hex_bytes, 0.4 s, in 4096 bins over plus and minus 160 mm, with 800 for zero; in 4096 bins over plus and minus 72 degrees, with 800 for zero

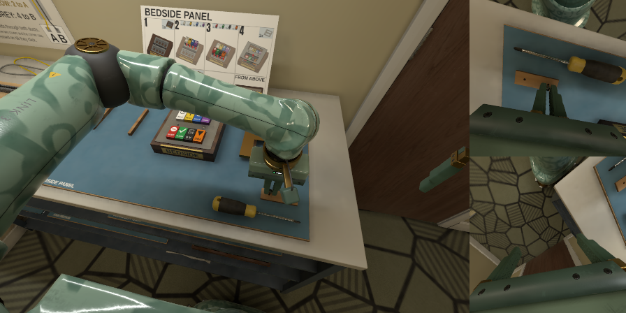R 383 309 145, -1 100 0, -82 -1 58, 110. L 86 429 237, 0 100 1, -98 0 20, 8. Base. Head 12 52. Camera 473, 0 79 62, 100 0 0

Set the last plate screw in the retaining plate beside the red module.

80080080080080080000073C94B569800800800F3D800800800800800
